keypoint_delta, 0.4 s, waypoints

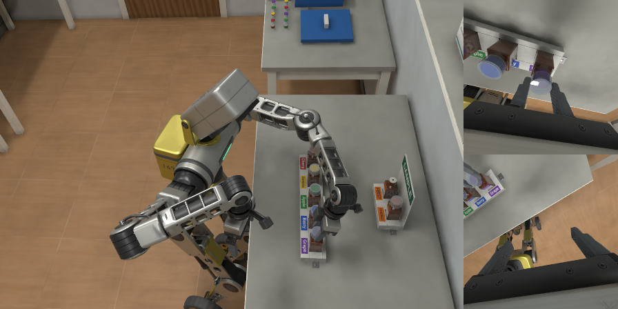R -58 1144 674, 0 100 0, -38 0 -93, 110. L 176 1343 793, -31 95 1, -3 0 -100, 38. Base. Camera 1469, -6 76 64, 100 8 0

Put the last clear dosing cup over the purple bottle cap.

L500510500500501505500501496
